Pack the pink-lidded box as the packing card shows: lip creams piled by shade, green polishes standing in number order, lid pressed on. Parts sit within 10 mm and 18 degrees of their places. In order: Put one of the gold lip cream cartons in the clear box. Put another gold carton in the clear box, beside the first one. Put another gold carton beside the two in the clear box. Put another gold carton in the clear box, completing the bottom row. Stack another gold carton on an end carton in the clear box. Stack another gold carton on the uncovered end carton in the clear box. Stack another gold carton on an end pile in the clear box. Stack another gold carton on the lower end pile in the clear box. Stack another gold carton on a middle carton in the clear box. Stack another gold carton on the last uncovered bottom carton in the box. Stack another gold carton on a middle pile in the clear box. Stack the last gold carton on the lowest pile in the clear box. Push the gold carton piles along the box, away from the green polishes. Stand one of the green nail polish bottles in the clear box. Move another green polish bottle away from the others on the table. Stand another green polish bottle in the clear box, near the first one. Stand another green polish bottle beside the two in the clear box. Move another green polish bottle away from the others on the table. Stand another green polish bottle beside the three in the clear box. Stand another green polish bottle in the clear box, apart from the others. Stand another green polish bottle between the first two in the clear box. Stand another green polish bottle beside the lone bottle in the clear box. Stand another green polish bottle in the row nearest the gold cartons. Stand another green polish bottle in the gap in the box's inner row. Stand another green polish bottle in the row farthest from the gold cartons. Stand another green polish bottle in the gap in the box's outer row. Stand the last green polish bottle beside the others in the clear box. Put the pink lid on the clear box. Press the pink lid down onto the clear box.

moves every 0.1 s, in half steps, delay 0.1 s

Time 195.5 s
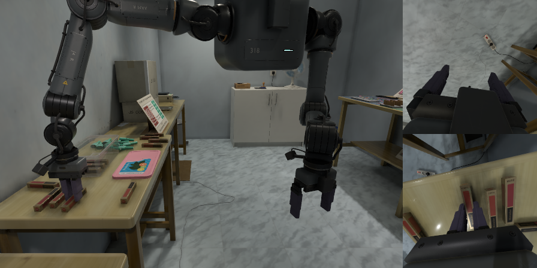C517 R397597405500600500400500503018e419458429 L573599388500600500404500472094e608547472

R497434503500504500500
R495416513501508498500
R491414541501522498500
R485426574500540500500
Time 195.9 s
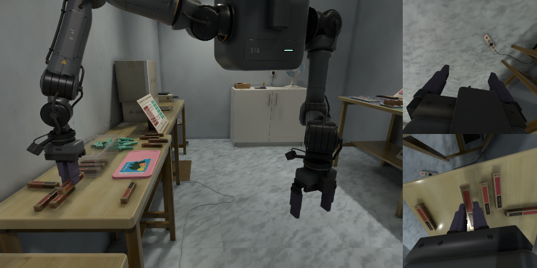C517 R396581407500600500400500508018e422444428 L573599388500600500404500472094e608547472

R483444596500550500500
R482460606501556498500
R480478610501560498500
R478492611500560500500
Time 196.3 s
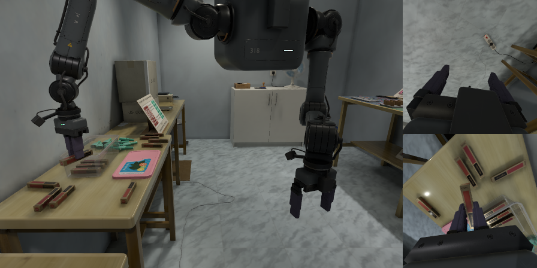C517 R392570429500600500412500547018e425431433 L573599388500600500404500472094e608547472

R478500616500560500500
R478502616500562500500
R479502614500562500500
R477500613500560500500e483522539
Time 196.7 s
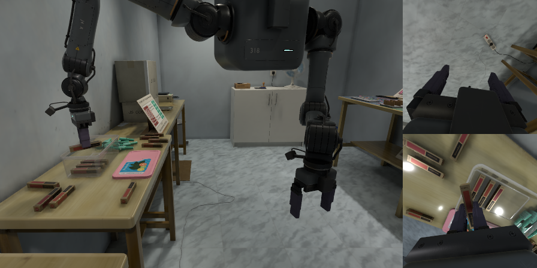C517 R388570451500600500438500578018e422432440 L573599388500600500404500472094e608547472

R480502610500558500500
R481502602500554500500
R484500584502544501500
R488498560502532501500
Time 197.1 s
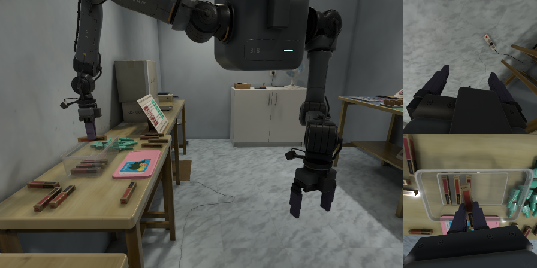C517 R383570477500600500482500598018e419438448 L573599388500600500404500472094e608547472

R493500536500520500500
R496500518500510500500
R497500507
hold
